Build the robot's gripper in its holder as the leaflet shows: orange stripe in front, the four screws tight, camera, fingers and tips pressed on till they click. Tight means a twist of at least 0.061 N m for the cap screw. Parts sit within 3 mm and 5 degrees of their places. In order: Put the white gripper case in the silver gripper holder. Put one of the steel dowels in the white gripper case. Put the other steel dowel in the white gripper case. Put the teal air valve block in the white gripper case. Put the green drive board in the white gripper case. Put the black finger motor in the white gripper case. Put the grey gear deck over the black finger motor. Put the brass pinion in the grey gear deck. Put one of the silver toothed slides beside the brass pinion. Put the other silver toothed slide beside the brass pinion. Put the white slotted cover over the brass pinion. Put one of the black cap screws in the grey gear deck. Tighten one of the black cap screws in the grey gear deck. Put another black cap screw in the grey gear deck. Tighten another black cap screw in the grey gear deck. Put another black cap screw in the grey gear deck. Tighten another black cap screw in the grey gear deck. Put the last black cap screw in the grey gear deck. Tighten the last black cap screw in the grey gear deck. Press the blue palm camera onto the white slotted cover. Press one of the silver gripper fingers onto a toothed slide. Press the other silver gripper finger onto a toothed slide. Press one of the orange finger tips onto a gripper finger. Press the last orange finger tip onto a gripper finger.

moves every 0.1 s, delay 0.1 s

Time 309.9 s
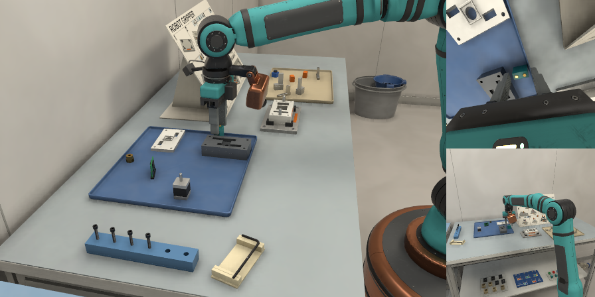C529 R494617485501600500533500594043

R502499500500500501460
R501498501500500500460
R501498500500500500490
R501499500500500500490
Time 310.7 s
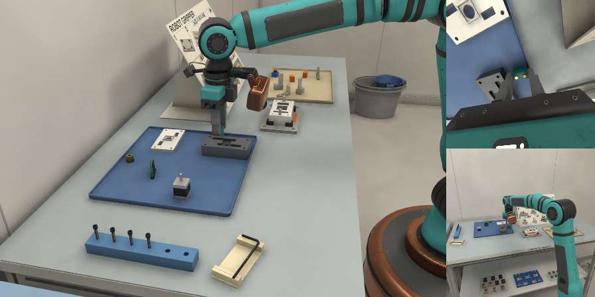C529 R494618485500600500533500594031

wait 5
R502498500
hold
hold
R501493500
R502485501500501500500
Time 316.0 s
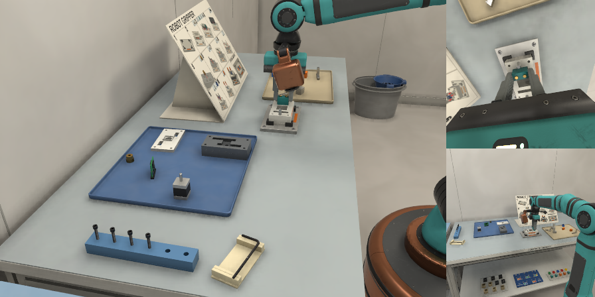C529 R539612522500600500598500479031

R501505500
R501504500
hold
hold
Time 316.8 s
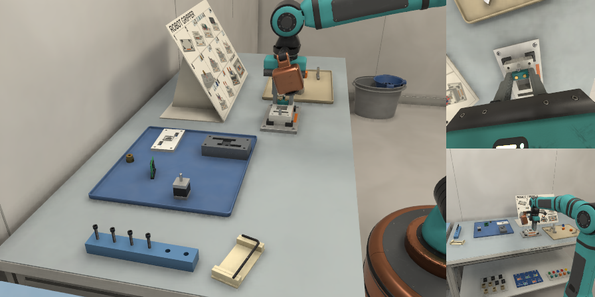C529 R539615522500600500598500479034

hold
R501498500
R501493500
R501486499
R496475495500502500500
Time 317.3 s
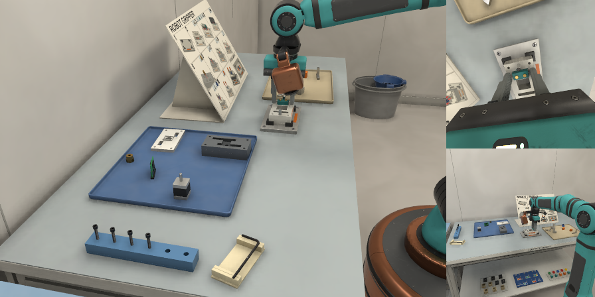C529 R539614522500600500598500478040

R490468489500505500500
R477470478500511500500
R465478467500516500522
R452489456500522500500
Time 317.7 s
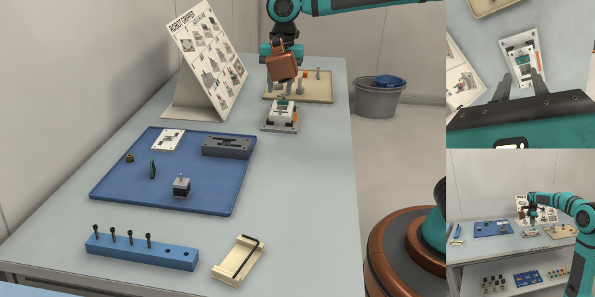C529 R534604517500600500595500470040

R443496448500525500500
R439499444500527501500
R437499442500528501500
R438499442500529501500
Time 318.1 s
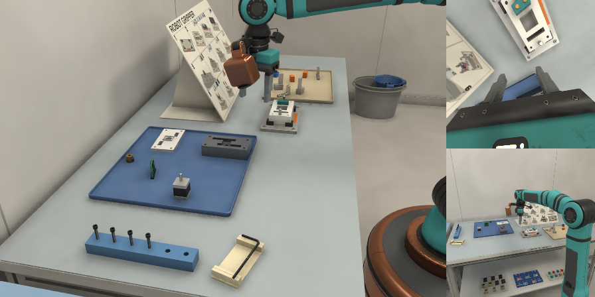C529 R515602498500600501582500443062

R437499443499529501500
R437500443499528501500
R437499443499528501500
R438500443500528501500
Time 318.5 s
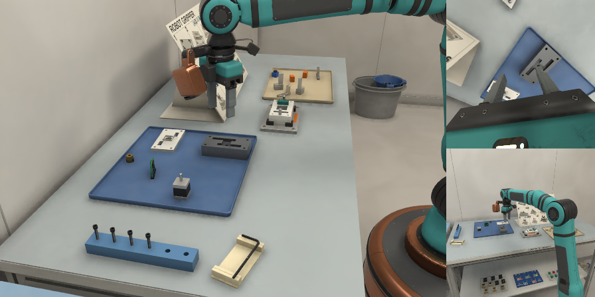C529 R493602477500600500558500418062

R438500443500528501500
R439502444500528500500
R441505446499527500500
R449513454500523500500
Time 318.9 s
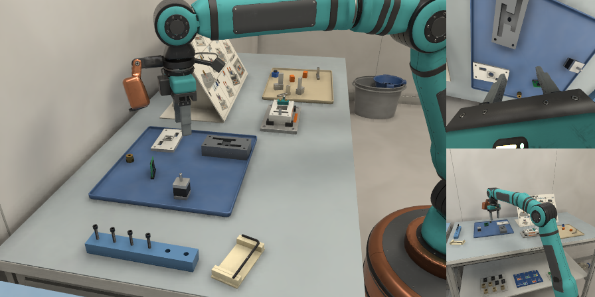C529 R472603457501600501527501404062

R460519463500518501500
R475519477500512501500
R487515487499507501500
R495507495
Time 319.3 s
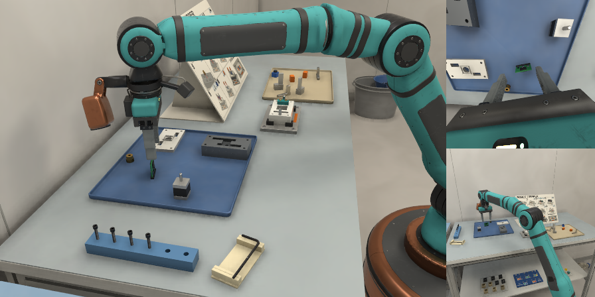C529 R459609444501600501507501400062

R499503499
hold
hold
hold
hold
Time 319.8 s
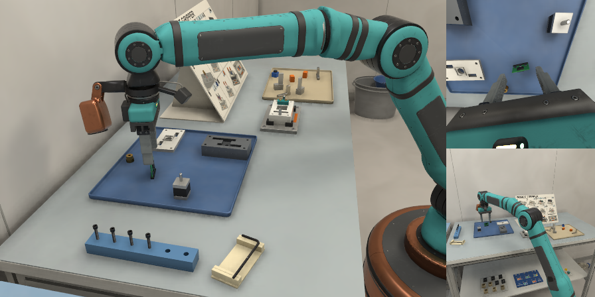C529 R458611443500600500504500400062

hold
R502498501
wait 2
R501501501
R501504501
R501510501
R501514500
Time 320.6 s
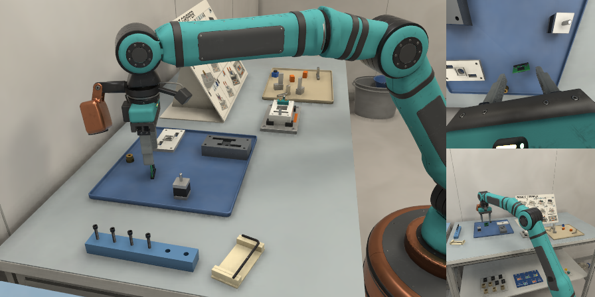C529 R458611443500600500504500400062

R501514500
R501510500
R501504500
R501500500500500501460
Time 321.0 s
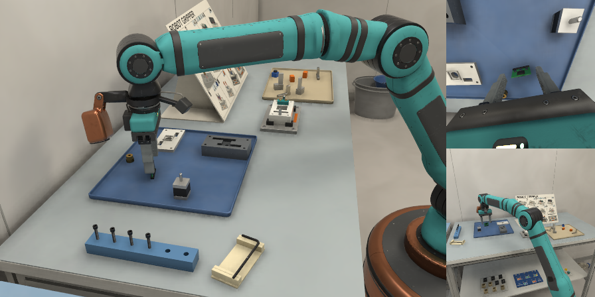C529 R458617443500600500504500400062

R502499500500500501460
R502499501500500500460
R502499501500500500490
R501499501500500500490
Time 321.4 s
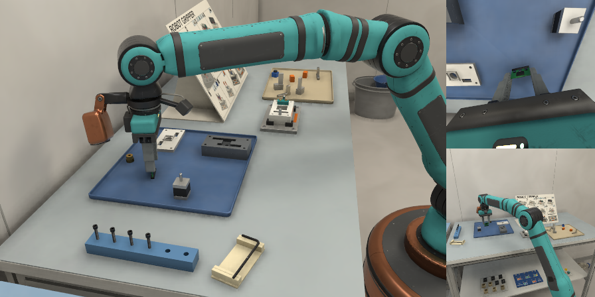C529 R458617443500600500504500400039

R501499500500500500490
hold
hold
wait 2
R506493504500497500500
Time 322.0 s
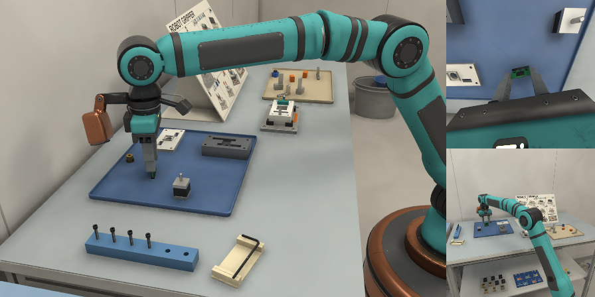C529 R458617443500600500504500400039

R513485510500494500500
R526470520500488500500
R539458529500483501500
R551452538500478501500
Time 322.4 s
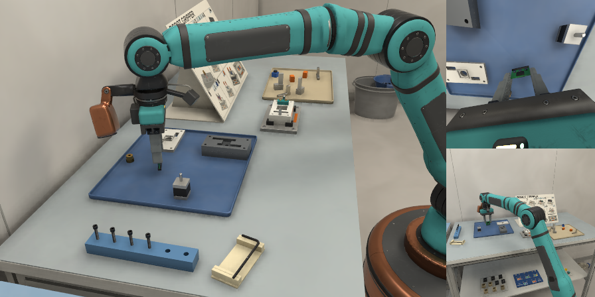C529 R463612447500600500514500401039

R560455544500474500500
R563468548500471499500
R565480549500470499500
R565491550500470500500
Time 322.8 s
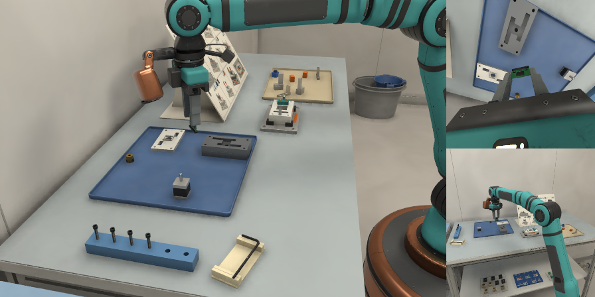C529 R482598463499600500544500410039

R565495549501471500500
R565498549501471500500
R565498549501471499500
R565499550500470499500
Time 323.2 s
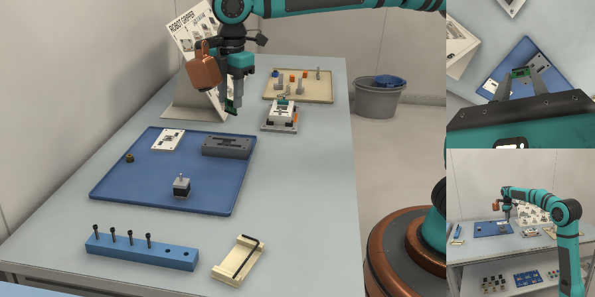C529 R504597481499600500573501432039

R564498549500470499500
R561499547500472499500
R556500542501475500500
R545505534501480500500
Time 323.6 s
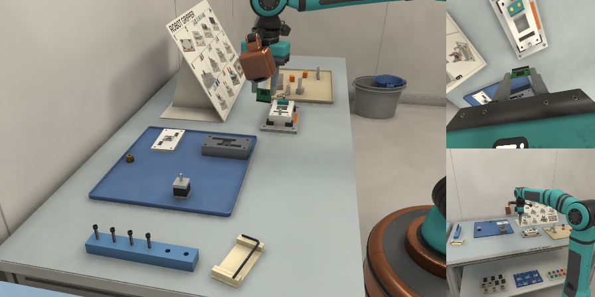C529 R525597499500600500592500462039

R533511525501485500500
R518514514
R508513507500497499500
R503508502
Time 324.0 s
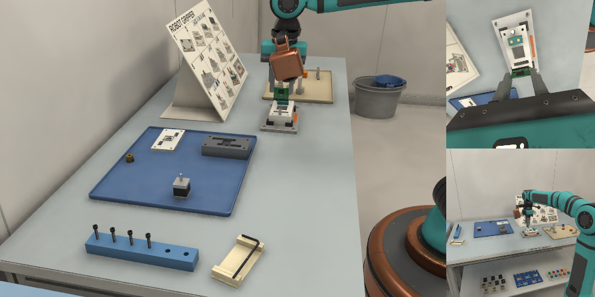C529 R536601507499600500598501478039

hold
hold
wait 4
R501499499
hold
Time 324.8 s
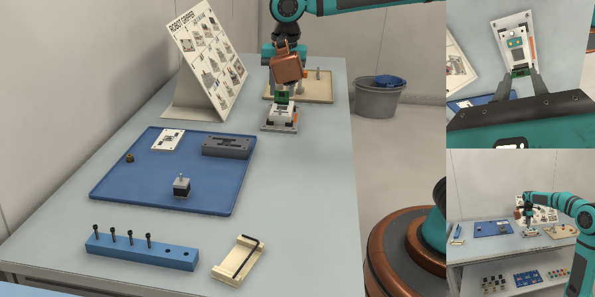C529 R536603508500600500598500478039

hold
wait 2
R501501500
R501503500500499500500
R501505500
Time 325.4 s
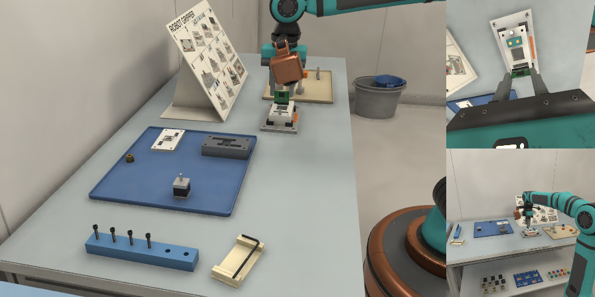C529 R536603507500600500598500478039

R501506500
R501506500
R501506500
R501505500
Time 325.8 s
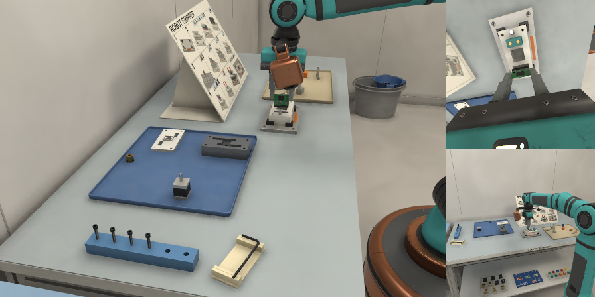C529 R536606507500600500598500479039

R501505500
R501505500
R501505500
R501505500
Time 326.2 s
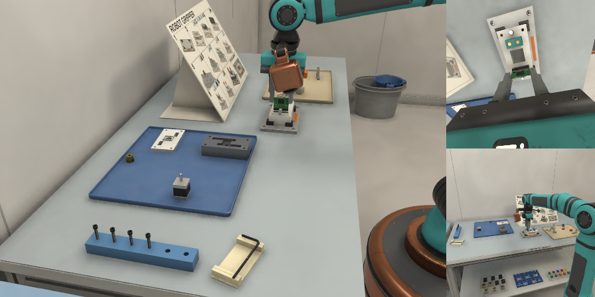C529 R536608507500600500598500479039

R501505500
R501506500
R501506500
R501506500
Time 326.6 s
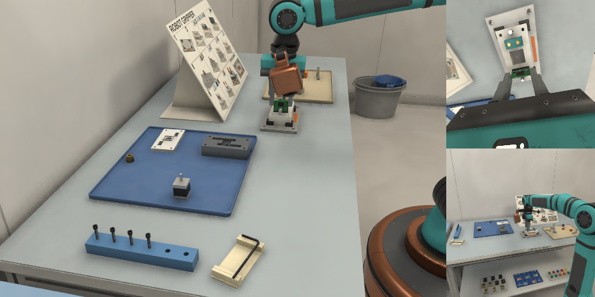C529 R536610507500600500598500479039

R501505500
R501505500
R501506500
R501505500
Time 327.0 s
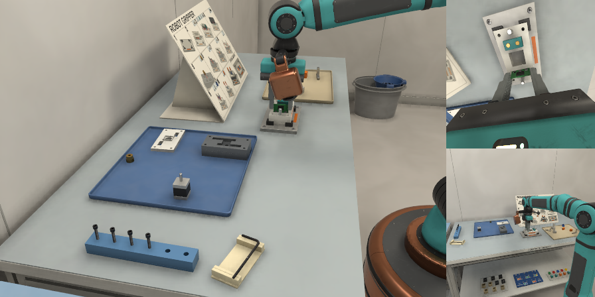C529 R536612507500600500598500479039

R501505500
R501503500
hold
hold
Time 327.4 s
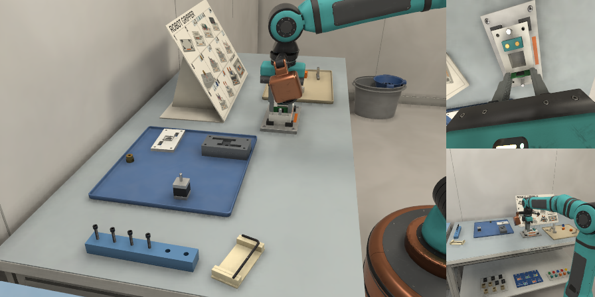C529 R536614507500600500598500479039

R501500500501500500514
R501500500501500500509
hold
hold
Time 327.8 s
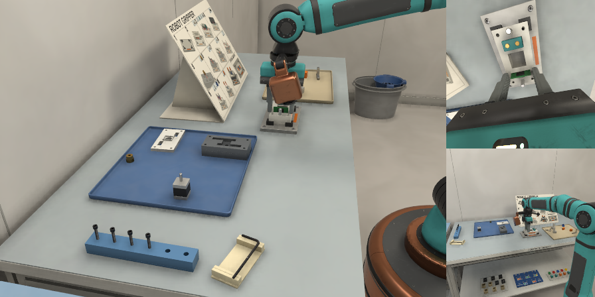C529 R536615507500600501598500479048

R501497500
R501492500
R501486500
R499475497
R495467492
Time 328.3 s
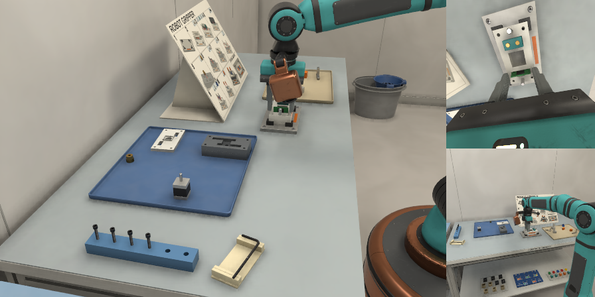C529 R536613507500600501598500479048

R486467480
R477475468
R466486454499499500500
R459494444
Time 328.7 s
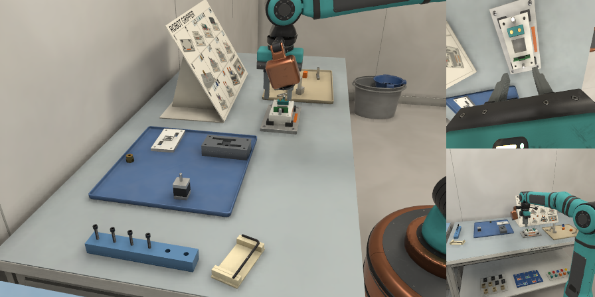C529 R533603503500600501598500479048

R455499438
R454500435
R453500435
R453499435
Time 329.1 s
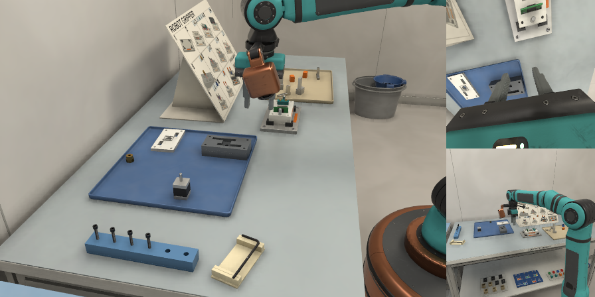C529 R517601481500600501598500479048

R453499435
R453499435500499501500
R453499436
R453500436
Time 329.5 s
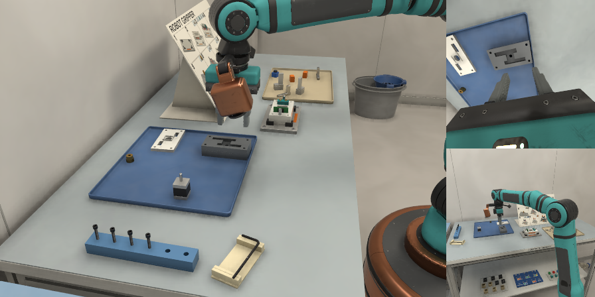C529 R501601457500600501598500480048

R453499437
R456500439499499500500
R462504448
R470508459
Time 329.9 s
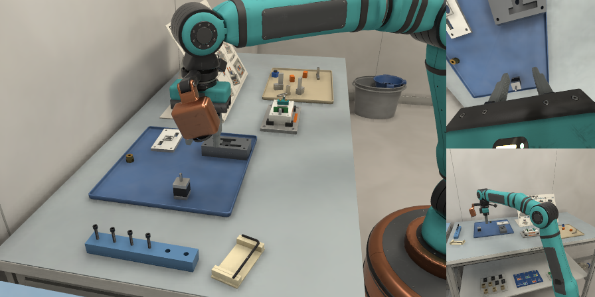C529 R485601434500600501598500480048

R481511474
R490510486
R497507494
R500502498
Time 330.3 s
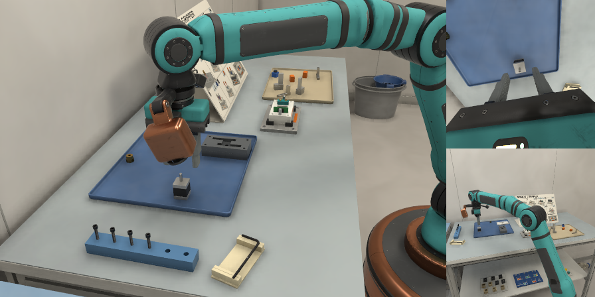C529 R477605422500600501598500481048

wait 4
R501498501
hold
hold
R501501501
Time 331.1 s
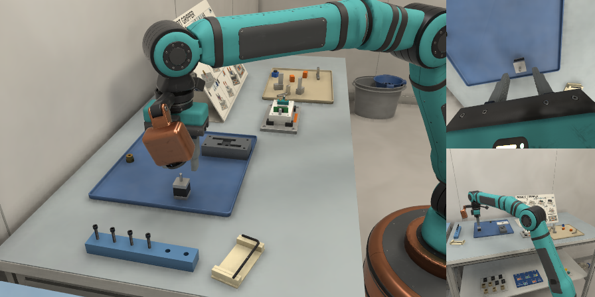C529 R477606422500600501598500481048

R501505501
R500512501499501500500
R500517501
R500521501
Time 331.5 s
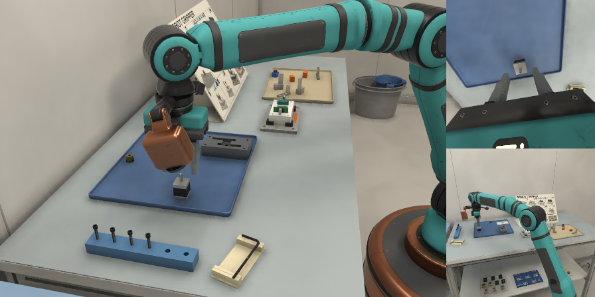C529 R476609422500600500598500480048

R501521501
R502517500
R501511500
R501505500
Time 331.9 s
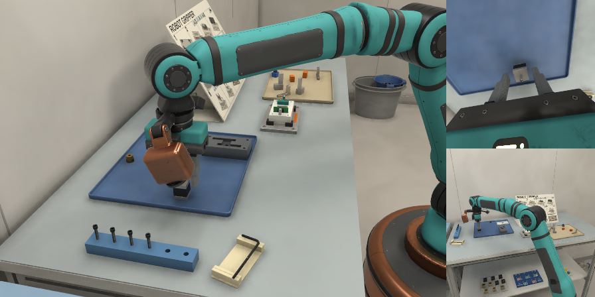C529 R476616422500600500598500480048

R501501501500500501460
R502499501500500501460
R502498500500500501460
R501498500500500500472
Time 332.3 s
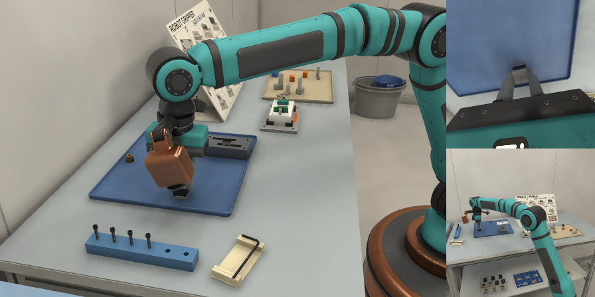C529 R476617422500600500598500480027

hold
hold
hold
R505492505
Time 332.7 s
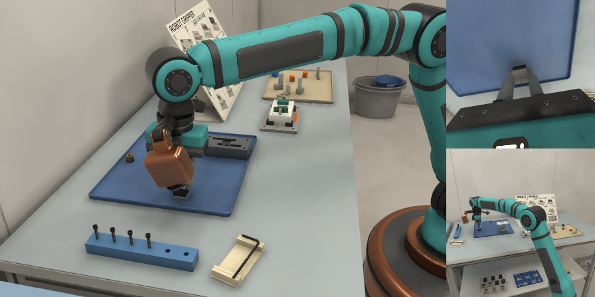C529 R476617422500600500598500480027

R510485512
R519470525
R528459537500501500500
R537454550
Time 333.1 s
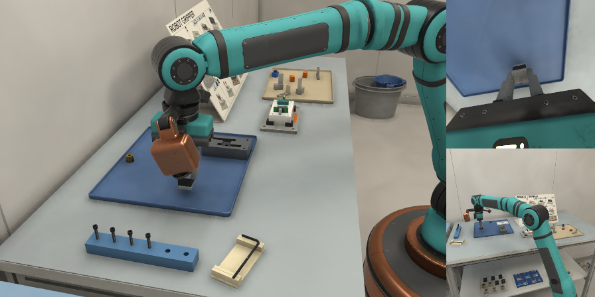C529 R480612427500600500598500480027

R542458558
R545470562
R546483563
R546493563
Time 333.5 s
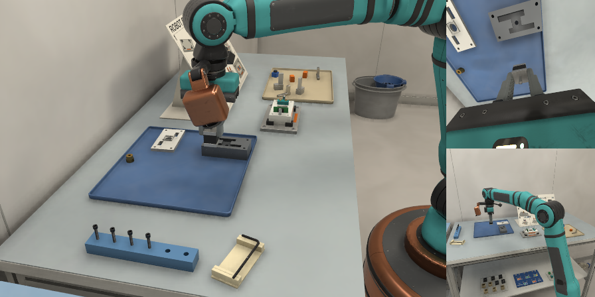C529 R493599448500600499598500479027

R547497563
R547498563
R547498564
R546498564
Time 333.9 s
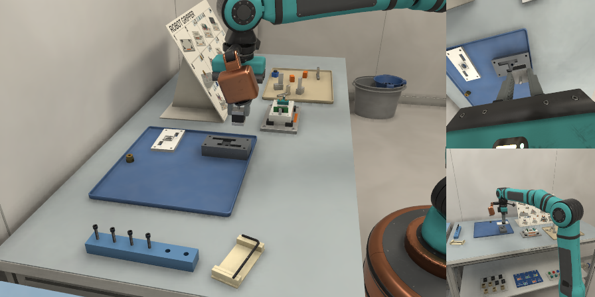C529 R508598470500600499598500479027

R546499564501501500500
R546499564
R546499563
R544499560
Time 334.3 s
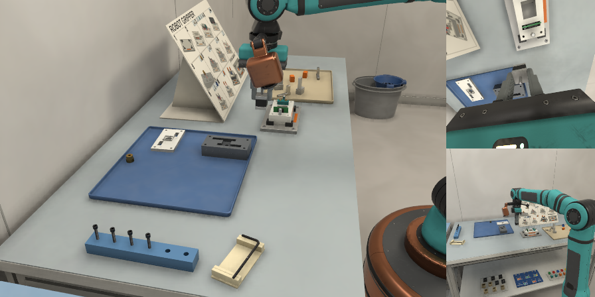C529 R523598493499600500598501479027

R540500555
R532506544
R523512532
R513514518
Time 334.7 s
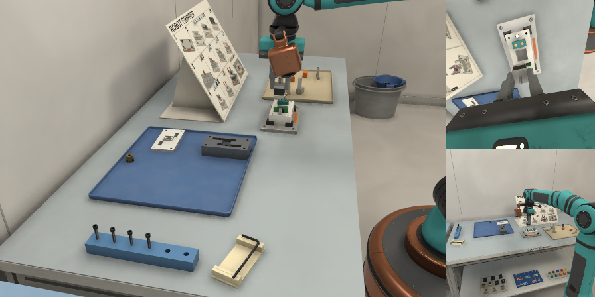C529 R534599510499600500598501479027

R506513508
R502507502
hold
R501500500
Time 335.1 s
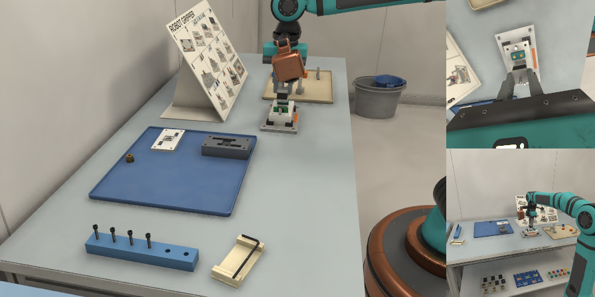C529 R537604515500600500598500479027

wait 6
R501500500
R501502500
R501504499
R501505499
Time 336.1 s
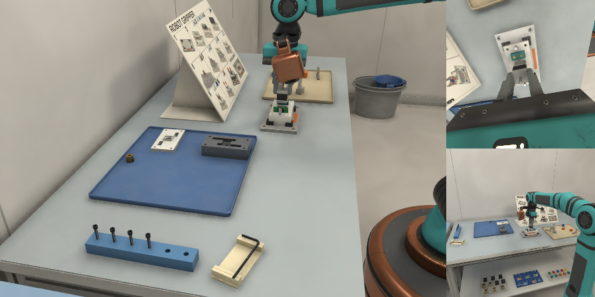C529 R537604515500600500598500479027

R502505499
R502505500501500500500
R501505500
R501506500
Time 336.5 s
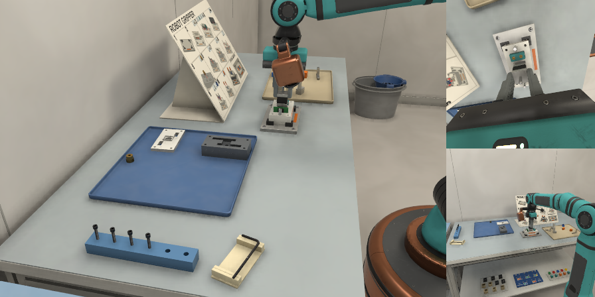C529 R537607515500600501598500479027

R501506500
R501506500
R501505500
R501505500
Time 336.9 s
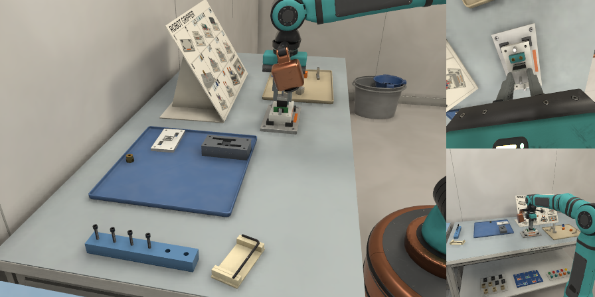C529 R537609515500600501598501479027

R501505500
R501505500
R501505500
R501505500
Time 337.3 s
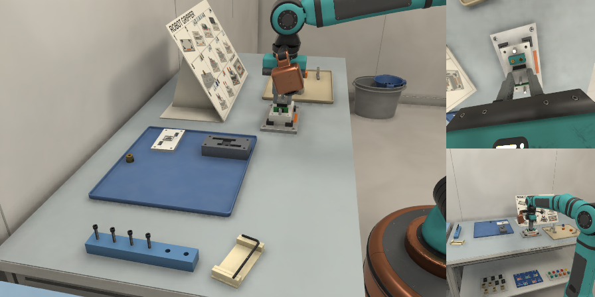C529 R537612515500600501598500479027

R501505500
R501506500
R501504500
R501502500
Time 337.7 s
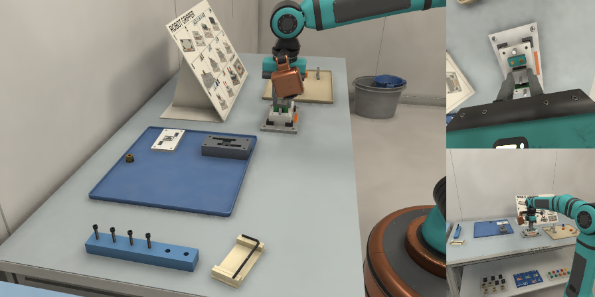C529 R537614515500600501598500479027

hold
hold
R501499500
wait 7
R501499500500500500515
R501499500500500500509
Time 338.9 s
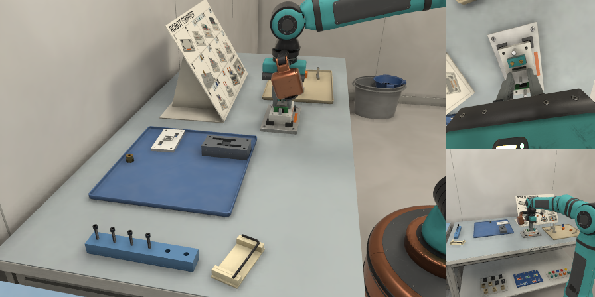C529 R537614515500600501598501479027

hold
hold
R501497500
R501493500
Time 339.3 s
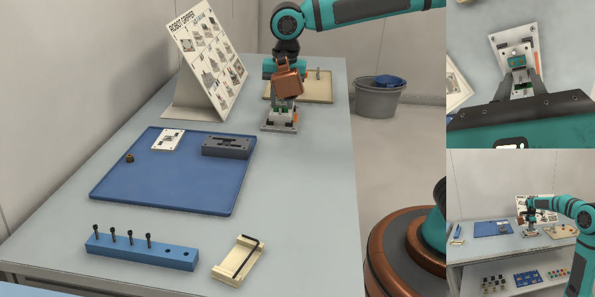C529 R537614515500600501598500479036

R501486499
R498475496500497500500
R494468491500491500500
R483469481500481500500
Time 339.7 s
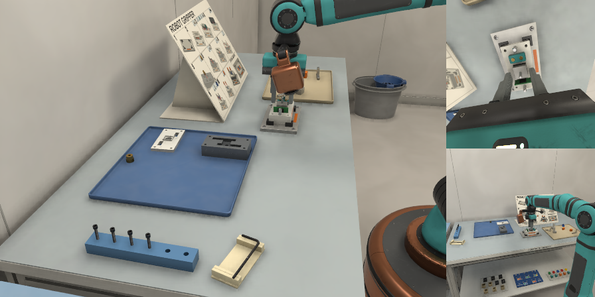C529 R537609514500600501598501480036

R474477469500470500540
R462487456499457500540
R455494447499448500536
R450498442499443500500
